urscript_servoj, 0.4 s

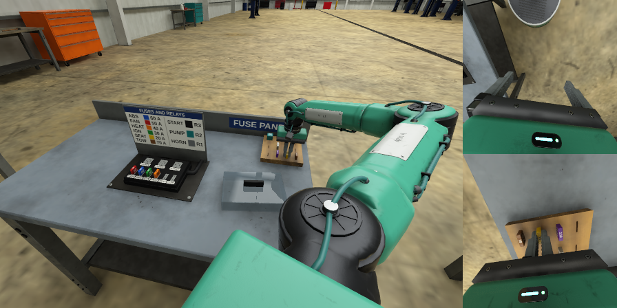R joints 82 111 -98 86 -86 74 -135, 266 -804 40, 1 0 -100, 94 34 1, 7. L joints 128 39 -98 108 -57 97 -111, 479 147 372, 0 0 -100, 0 100 0, 110. Torso joints 622. Base. Head -58 37. Camera 99 -76 577, 42 -68 -61, -85 -53 0
servoj([1.4268, 1.9322, -1.7095, 1.5032, -1.4973, 1.2945, -2.3617]) # right
rq_move(238) # right
servoj([2.2263, 0.6756, -1.7018, 1.8790, -1.0009, 1.6875, -1.9365]) # left
rq_move(0) # left
set_torso([0.622])
set_base([0.000, 0.000, 0.0000])
set_head([-1.0164, 0.6491])

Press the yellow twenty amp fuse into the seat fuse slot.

servoj([1.4453, 1.9586, -1.5785, 1.5823, -1.5238, 1.4384, -2.2982]) # right
rq_move(254) # right
servoj([2.2261, 0.6763, -1.7019, 1.8787, -1.0011, 1.6877, -1.9375]) # left
